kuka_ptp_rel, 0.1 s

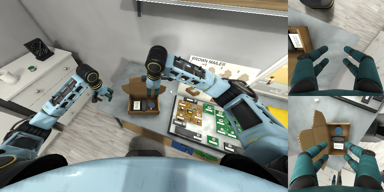R joints 68 24 -67 108 63 -106 -105, 446 -42 248, 18 0 -98, -98 0 -18, 41, tips 19 -28 132, 19 28 131, -19 29 131, -19 -28 131. L joints 29 43 -32 111 50 -104 -51, 457 245 154, 9 0 -100, 0 100 0, 37, tips 18 27 131, 19 -27 131, -19 -27 131, -19 27 131. Torso joints 760. Base. Head 0 56. Camera 125 1 668, 56 0 -83, 0 -100 0

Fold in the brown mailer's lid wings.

R: PTP_REL {A1 3.00, A2 -1.53, A3 -1.45, A4 -5.17, A5 1.48, A6 1.79, A7 -2.29}
L: PTP_REL {A1 -0.16, A2 0.13, A3 0.06, A4 0.12, A5 0.03, A6 0.07, A7 0.00}
